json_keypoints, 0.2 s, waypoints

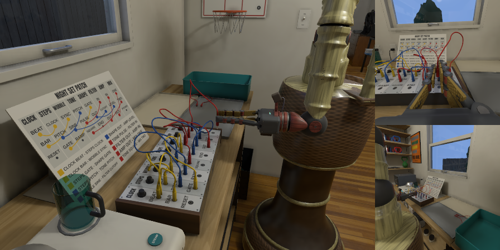R 514 255 988, 95 -31 -3, -31 -95 2, 8. Base. Camera 687 1012 1318, -7 -90 -42, -100 8 0
{"arm": {"points": [399.9, 292.5, 991.6, 518.3, 268.6, 988.0, 509.6, 241.9, 988.6]}, "base": [0.0, 0.0, 0.000]}

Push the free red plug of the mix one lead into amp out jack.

{"arm": {"points": [412.1, 286.0, 964.2, 529.3, 258.7, 959.5, 523.1, 239.5, 959.9]}}
